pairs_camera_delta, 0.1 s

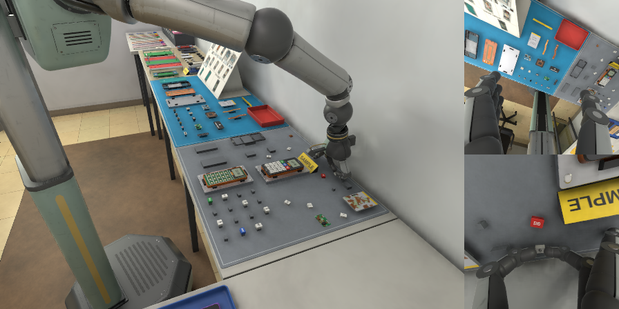R 344 62 895, 21 78 59, -23 -55 80, 10, tips 0 -17 129, 23 100 132, 0 11 130, -23 98 133. L -59 -543 1031, 0 83 56, 65 43 -63, 126, tips 0 76 145, 23 -74 147, 0 -74 147, -23 -74 147. Base. Camera 557, 0 -83 -56

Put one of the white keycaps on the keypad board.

R: position x=+0 y=+0 z=-1 rotation rx=-0.2 ry=+0.0 rz=-0.1 grip=-3 thumb thumb_x=+0 thumb_y=+1 thumb_z=+0 index index_x=+0 index_y=-1 index_z=+1 middle middle_x=+0 middle_y=-1 middle_z=-1 ring ring_x=+0 ring_y=-3 ring_z=+2 | L: position x=+0 y=+0 z=+0 rotation rx=+0.0 ry=+0.0 rz=+0.1 | base forward=+0 left=+0 turn_left=+0.0
